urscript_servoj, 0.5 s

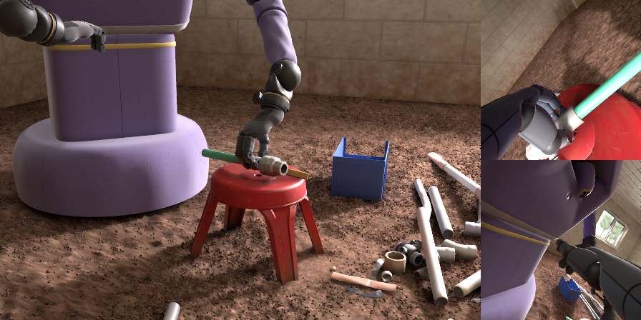R joints 94 36 -124 91 -18 51 64, 393 -108 440, -47 34 -82, -34 79 52, 0, tips 59 81 68, 26 79 102, 7 79 102. L joints 46 20 -41 48 80 -34 -85, 574 216 220, 8 4 -100, -44 90 0, 20, tips 17 -21 105, 26 -57 106, 7 -57 106. Torso joints 17. Camera 1574 -242 556, -88 37 -29, 39 92 0
servoj([1.6468, 0.6207, -2.1653, 1.5871, -0.3079, 0.8945, 1.1167]) # right
rq_move(255) # right
set_thumb([0.059, 0.081, 0.068]) # right
set_index([0.026, 0.079, 0.102]) # right
set_middle([0.007, 0.079, 0.102]) # right
servoj([0.8055, 0.3570, -0.7106, 0.8292, 1.4012, -0.5940, -1.4806]) # left
rq_move(192) # left
set_thumb([0.017, -0.021, 0.105]) # left
set_index([0.026, -0.057, 0.106]) # left
set_middle([0.007, -0.057, 0.106]) # left
set_torso([0.017])

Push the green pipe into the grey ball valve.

servoj([1.6464, 0.6199, -2.1651, 1.5855, -0.3075, 0.8954, 1.1168]) # right
set_thumb([0.058, 0.081, 0.068]) # right
set_index([0.026, 0.078, 0.101]) # right
set_middle([0.007, 0.078, 0.101]) # right
servoj([0.8229, 0.3166, -0.6846, 0.7332, 1.4496, -0.5935, -1.5835]) # left
rq_move(237) # left
set_thumb([0.020, -0.055, 0.091]) # left
set_index([0.026, -0.034, 0.095]) # left
set_middle([0.007, -0.045, 0.102]) # left
